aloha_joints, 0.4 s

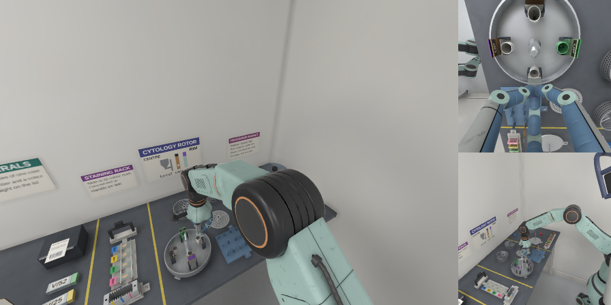R joints -27 38 76 -5 59 36, 512 271 123, -1 0 -100, 99 -12 -1, 0, tips 0 -8 146, 6 3 146, -9 5 146. Torso joints 246. Base. Head -5 30. Camera 64 202 720, 87 -8 -49, -9 -100 0
[-0.476, 0.658, 1.320, -0.084, 1.029, 0.634, 0.00, 0.000, -0.008, 0.146, 0.006, 0.003, 0.146, -0.009, 0.005, 0.146, 0.246, 0.000, 0.000, 0.000, -0.088, 0.517]

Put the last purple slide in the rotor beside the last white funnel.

[-0.474, 0.679, 1.340, -0.086, 0.989, 0.635, 0.00, 0.000, -0.003, 0.144, -0.002, -0.001, 0.142, -0.001, 0.001, 0.142, 0.246, 0.000, 0.000, 0.000, -0.088, 0.517]
